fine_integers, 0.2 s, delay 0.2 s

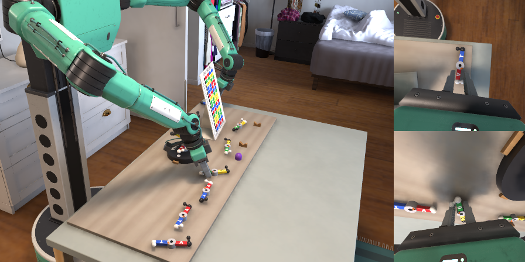R 647 -93 28, 32 21 -93, -54 84 0, 21. L 465 446 64, -37 4 -93, 11 99 0, 21. Base. Camera 1040 -1094 770, -35 81 -48, 91 41 3
64693,-9293,2830,-7818,26525,1568,2122,46450,44589,6446,-1549,-27612,-231,2122,0,0,0

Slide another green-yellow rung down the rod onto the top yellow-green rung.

64743,-9277,2936,-7819,26521,1557,22,46471,44597,6448,-1549,-27610,-227,2122,-2,0,-2
